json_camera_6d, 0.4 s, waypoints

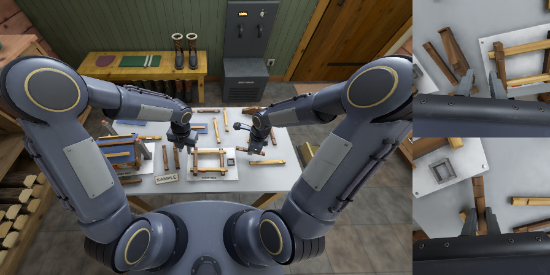R 201 59 734, 0 55 84, 25 -81 53, 16. L -91 54 694, -1 61 80, 96 23 -16, 29. Base. Camera 693, 0 -55 -83
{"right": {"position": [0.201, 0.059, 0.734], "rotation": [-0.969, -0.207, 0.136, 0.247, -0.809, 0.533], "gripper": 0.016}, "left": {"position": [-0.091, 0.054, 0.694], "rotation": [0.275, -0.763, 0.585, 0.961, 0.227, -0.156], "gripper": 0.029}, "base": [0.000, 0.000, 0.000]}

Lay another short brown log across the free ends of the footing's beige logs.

{"right": {"position": [0.155, 0.062, 0.714], "rotation": [-0.765, -0.536, 0.357, 0.644, -0.640, 0.420], "gripper": 0.000}, "left": {"position": [-0.156, 0.022, 0.713], "rotation": [0.659, -0.520, 0.543, 0.744, 0.555, -0.372], "gripper": 0.029}, "base": [0.000, 0.000, 0.000]}
